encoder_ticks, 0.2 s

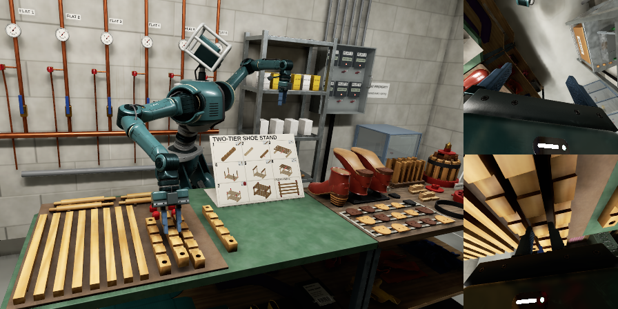R joints 102 106 -120 79 -101 49 -152, 294 -736 60, 28 -30 -91, 74 68 0, 29. L joints -18 126 34 104 126 -93 31, 390 334 363, 0 0 -100, 0 100 0, 110. Torso joints 394. Base. Camera 738 -1516 578, -31 91 -28, 94 34 7
3211,3250,684,2950,894,2609,317,29,1844,3481,2438,3226,3480,995,2399,110,394,0,0,2048

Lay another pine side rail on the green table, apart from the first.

3212,3260,763,3009,855,2697,356,0,1843,3482,2439,3224,3480,995,2398,110,394,0,0,2048
